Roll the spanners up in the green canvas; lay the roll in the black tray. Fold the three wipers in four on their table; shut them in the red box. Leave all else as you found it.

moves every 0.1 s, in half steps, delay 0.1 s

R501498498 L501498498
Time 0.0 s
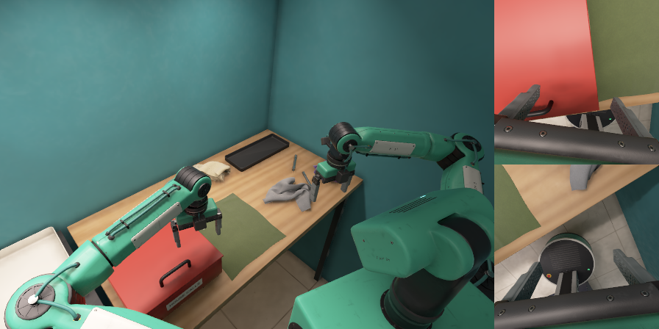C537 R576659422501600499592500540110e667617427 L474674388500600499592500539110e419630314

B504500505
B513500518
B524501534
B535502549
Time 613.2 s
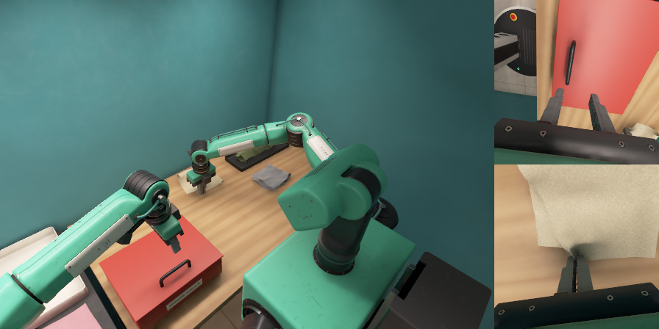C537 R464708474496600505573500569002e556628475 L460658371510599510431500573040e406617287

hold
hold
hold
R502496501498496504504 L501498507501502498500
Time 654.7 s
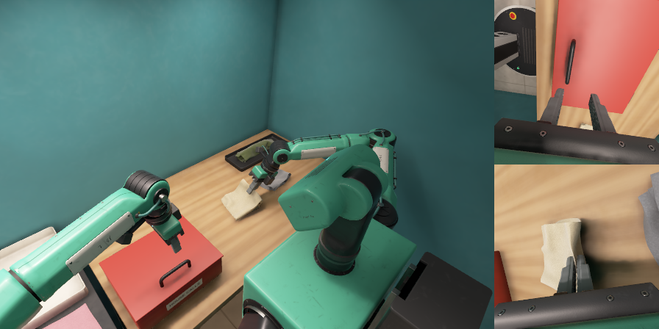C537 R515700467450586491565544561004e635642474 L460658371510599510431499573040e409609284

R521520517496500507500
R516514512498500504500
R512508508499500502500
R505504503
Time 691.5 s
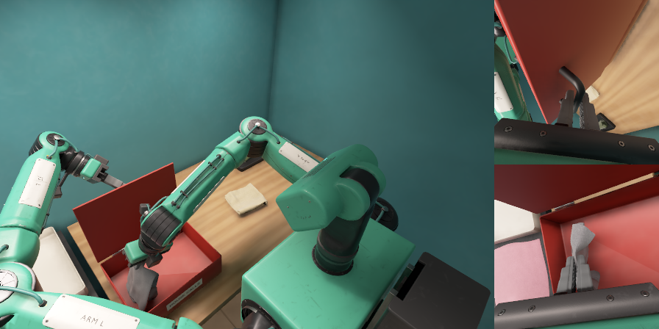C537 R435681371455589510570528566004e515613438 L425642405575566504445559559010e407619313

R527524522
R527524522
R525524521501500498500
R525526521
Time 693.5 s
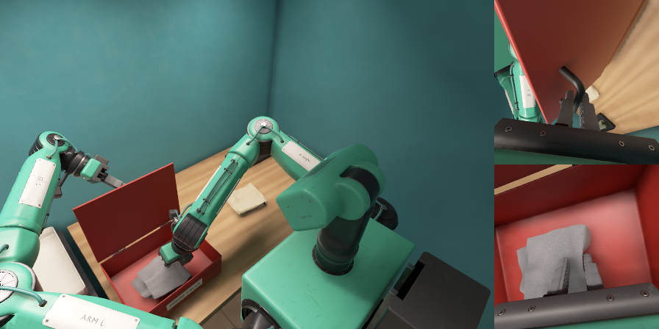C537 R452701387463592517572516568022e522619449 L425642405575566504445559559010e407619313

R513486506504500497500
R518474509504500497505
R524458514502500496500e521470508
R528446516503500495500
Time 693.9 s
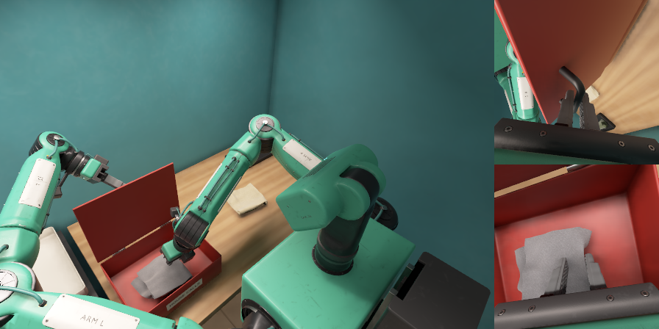C537 R454697389465592519572514568027e525615450 L425642405575566504445559559010e407619313

R525438517503500495500
R522438515501500494500
R517442511
R514448507500500496503
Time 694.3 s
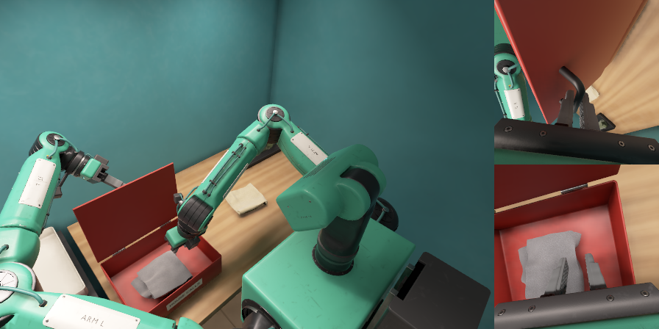C537 R459685392469593520572510568027e531608452 L425642405575566504445559559010e407619313

R511460505
R505470503e509484500
R504484502
hold
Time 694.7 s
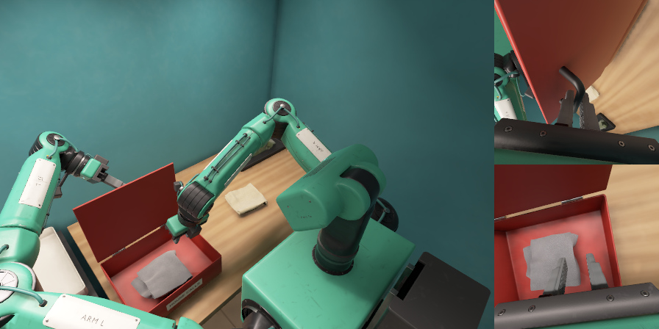C537 R460677393470593519572509568030e533604452 L425642405575566504445559559010e407619313

R504498500
hold
R506496501500500500500
R516492512
R529488528501502498503
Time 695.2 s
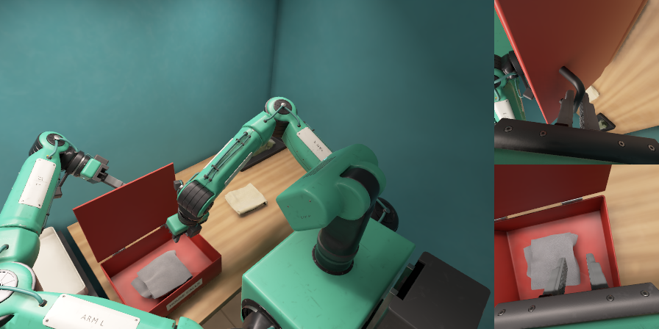C537 R460677393471594519573509568030e533604452 L425642405575566504445559559010e407619313

R544484546
R553480560501504498500
R559480567503504499500e573492542
R560484565503504499504e575494539
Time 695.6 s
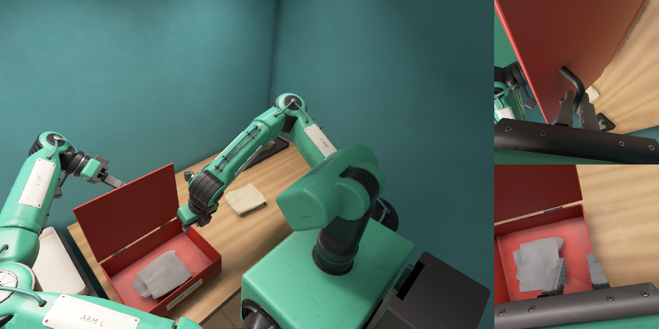C537 R470674404472594521574507567033e547602461 L425642405575566504445559559010e407619313

R559488567501504498500e576502540
R558492568502504496500e576508540
R556496568e574512534
R556500568501504498503e579514534
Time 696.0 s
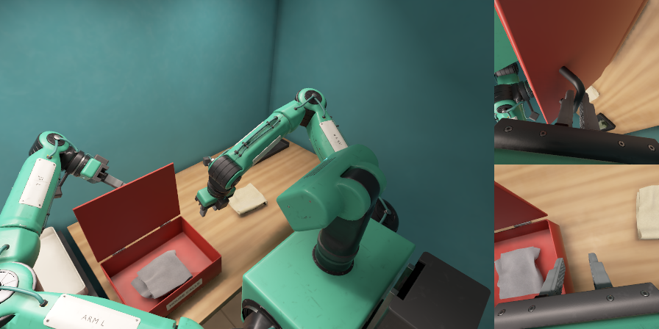C537 R482672418474594522576506565037e565603469 L425642405575566504445559559010e407619313

R555502569501504498500
R553506573501504498500
R553510573501506498500
R552514572
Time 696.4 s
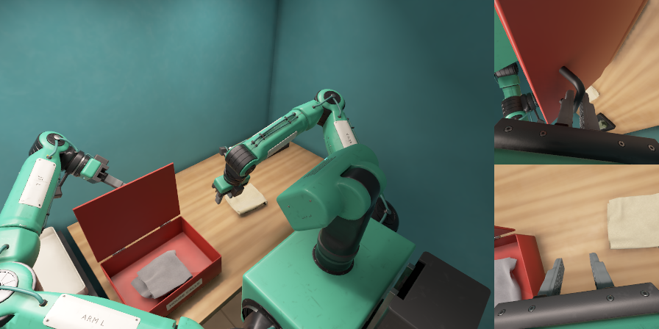C537 R493673433475594523578505563040e583608475 L425642405575566504445559559010e407619313

R550516571503504499500e577526516
R550516571503504499504e575524510
R551516569503504499500e574528508
R551520568501506498500e572534507
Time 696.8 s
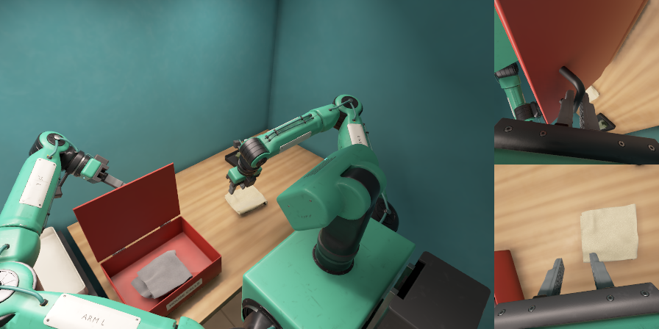C537 R502676447476594525579504561044e596612477 L425642405575566504445559559010e407619313

R551524568501506498500e570534503
R551526565500506500500e567534500
R548526557500506500500e557532497
R541524547500506500500e546530496
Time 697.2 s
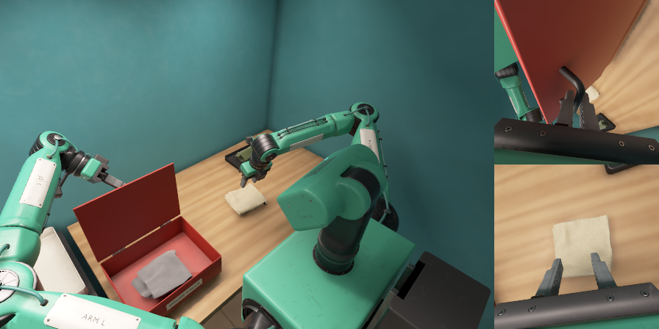C537 R514682463478594526582504557044e616621477 L425642405575566504445559559010e407619313

R532520536e531520495
R522514524502504501500
R513504511
hold
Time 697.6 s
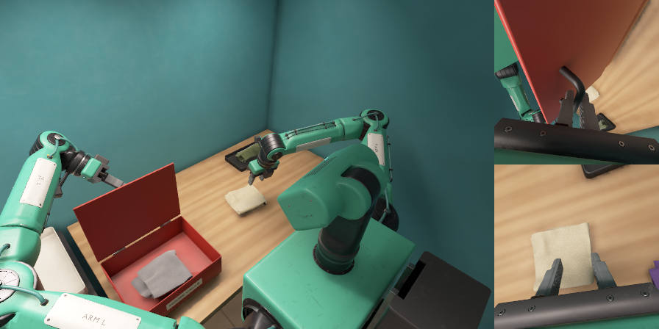C537 R520687470478594526584504555044e622624476 L425642406575566504445559559010e407619313

hold
R501498498
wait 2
R501498498
R499498497
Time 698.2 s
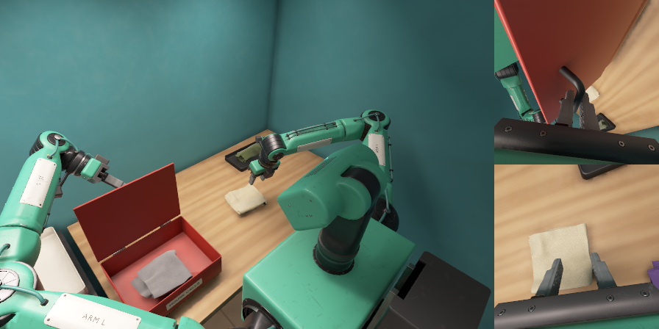C537 R520687470479594527584503555044e622624476 L425642406575566504445559559010e407619313

hold
hold
hold
R504506502
R505516504
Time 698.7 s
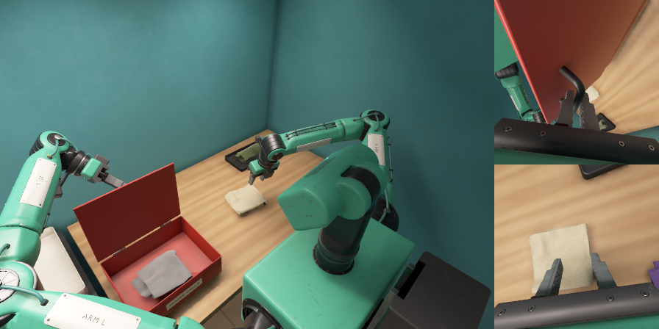C537 R520687470479594527584503555044e621624477 L425642405575566504445559559010e407619313

R505528507502502501500
R506534510504504502497
R506538510504504502500
R505538507504504502500
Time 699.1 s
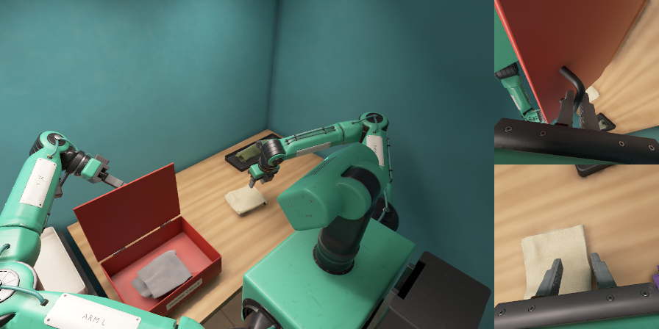C537 R521695472479593529585503553041e622628477 L425642406575566504445559559010e407619313

R504538502504502502500
R503538499
R503536499
R501528498e489506504
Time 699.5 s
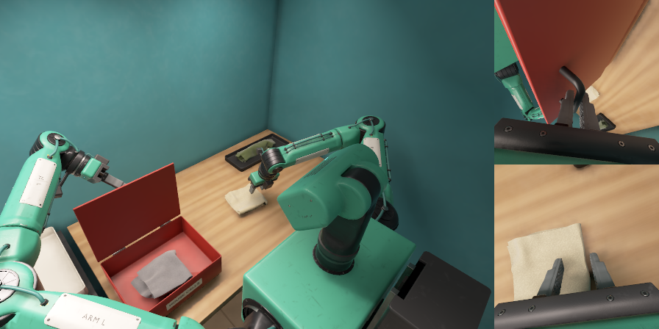C537 R521703473478593530585503552041e621631478 L425642406575566504445559559010e407619313

R501520498e494502504
R503514499e496504503
Re495502502
R501502498
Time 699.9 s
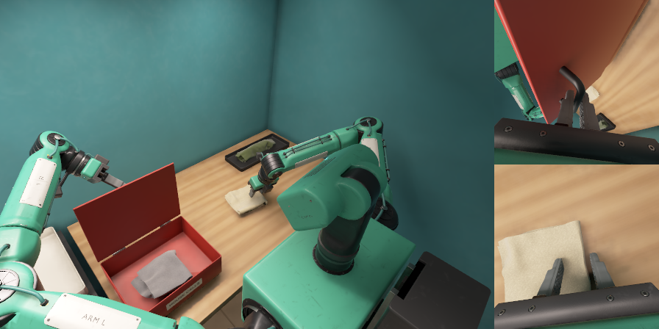C537 R521707473478593530585503552041e620632478 L425642405575566504445559559010e407619313

hold
R503498499500500500494
hold
R501498498
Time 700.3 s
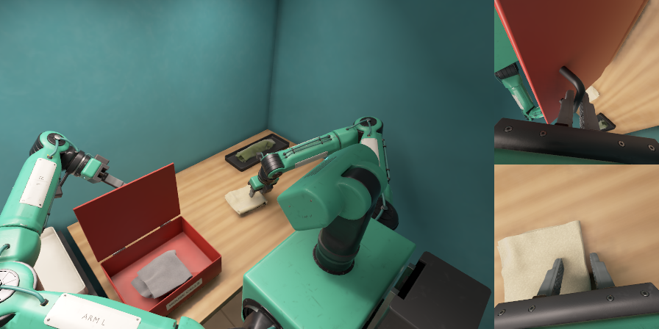C537 R521707473478593530585503552035e620632478 L425642406575566504445559559010e407619313

hold
R501498498500500500494
R503500499
R503500499502500501497
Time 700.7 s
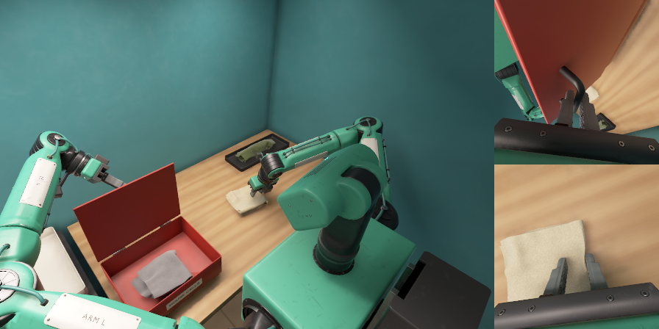C537 R521707473478593530585503552029e620632478 L425642405575566504445559559010e407619313

hold
hold
hold
R503498499500500500494
hold
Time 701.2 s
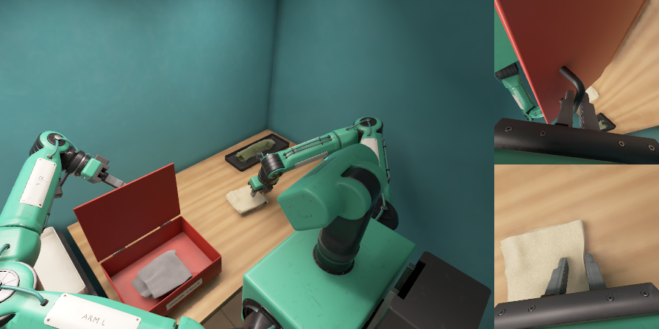C537 R521707473478592531585503552021e620632478 L425642405575566504445559559010e407619313

R501498498500500500497
hold
R501500498500500500494
hold
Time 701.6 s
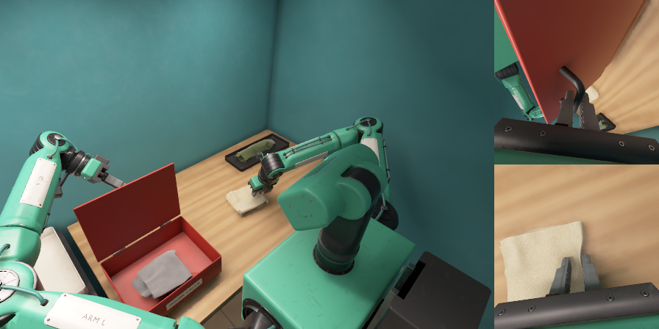C537 R521707473478593531585503552013e620632478 L425642405575566504445559559010e407619313

hold
hold
R501500498500500500496
hold
R503500499500500500497
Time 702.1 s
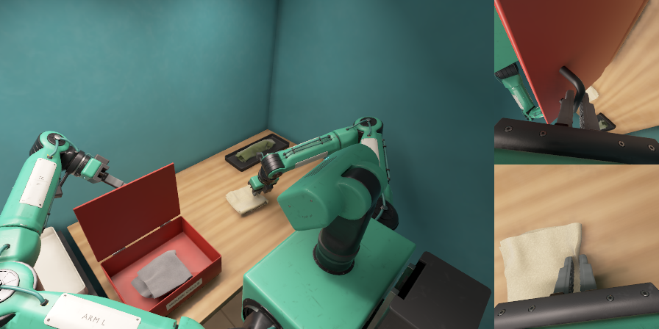C537 R521706473478593531585503552010e620632478 L425642405575566504445559559010e407619313

hold
hold
hold
R501500498500500500497
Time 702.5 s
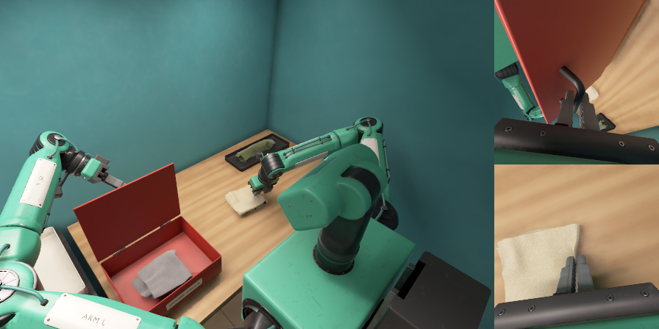C537 R521707473478593531585503552005e620632478 L425642405575566504445559559010e407619313

hold
hold
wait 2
R502500496500500500504
hold
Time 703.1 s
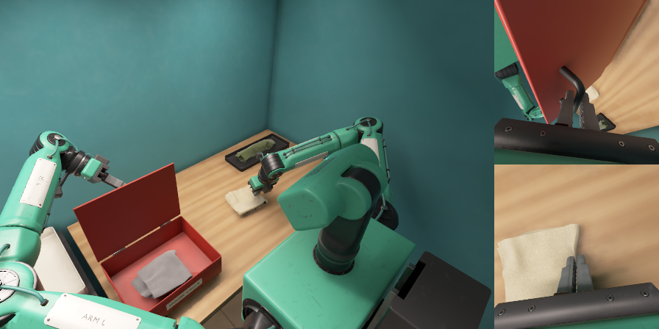C537 R521707473478593531585503552004e620632478 L425642405575566504445559559010e407619313

hold
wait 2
R500492496
R499484493
R494474490
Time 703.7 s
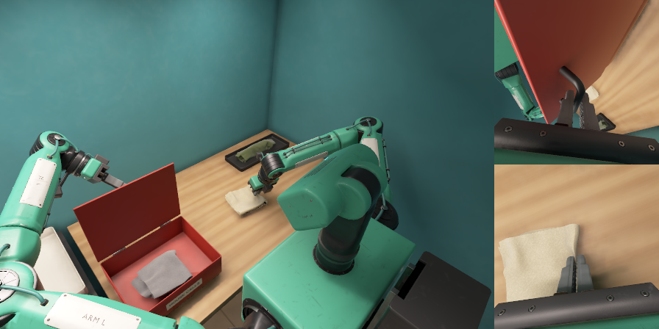C537 R521705472478593531585503552004e620631478 L425642406575566504445559559010e407619313

R491466487
R491462487
R490462488
R488464488
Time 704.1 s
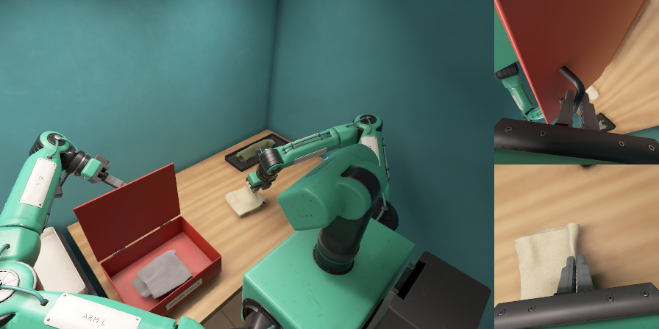C537 R518698470478593531585503552004e618629478 L425642405575566504445559559010e407619313

R486464487e479478501
R486466488e479480501
R489472490e484484501
R493478492e488486501
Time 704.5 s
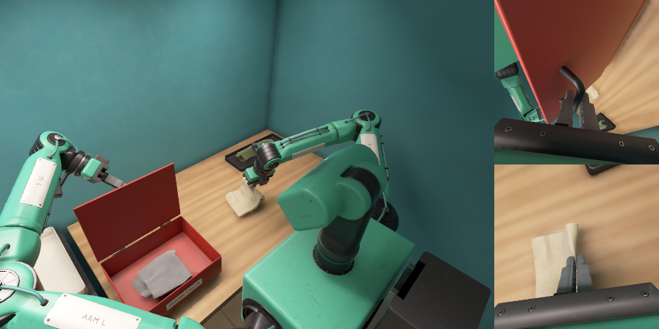C537 R515691468478593531585503552004e615625478 L425642406575566504445559559010e407619313

R494484495
hold
hold
hold
